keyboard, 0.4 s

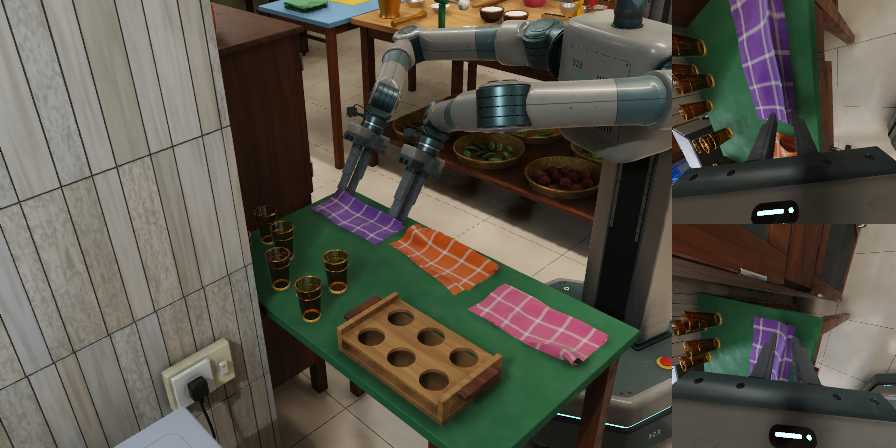R -27 865 1598, -44 82 -37, 63 58 52, 26. L 101 864 1443, -44 82 -36, 63 57 53, 26. Base. Camera 1648, -3 52 85, 100 7 0

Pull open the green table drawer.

R> d5 r16 w3 L> d4 r17 w5 B 0 0 0.1
